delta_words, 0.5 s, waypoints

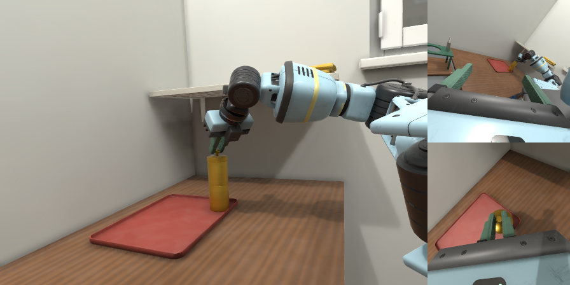R 3 97 757, -32 70 64, 90 1 44, 15. L 32 -19 -15, -43 7 90, 85 -30 43, 110. Base. Camera 270, -1 11 99, 100 6 0

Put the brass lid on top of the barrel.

R down 8 away 1 tipaway 0 close 14 L away 1 tipaway 0 B500500500
